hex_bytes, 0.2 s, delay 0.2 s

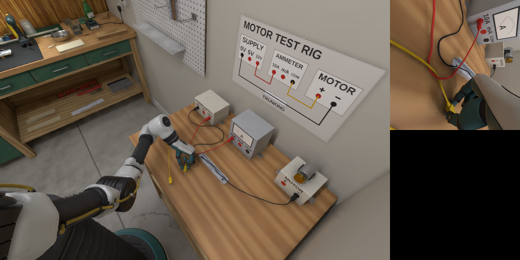R -63 750 425, -5 82 -57, 98 14 12, 3, tips 15 33 125, 16 58 126, 7 43 74, -10 40 65, -22 39 59. Base. Camera 767, -2 76 65, 100 3 0

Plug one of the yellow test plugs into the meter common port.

7D47F57C7800800800FEB7FF8018077F68038088018027DF8018017E28067FD7F1800800800
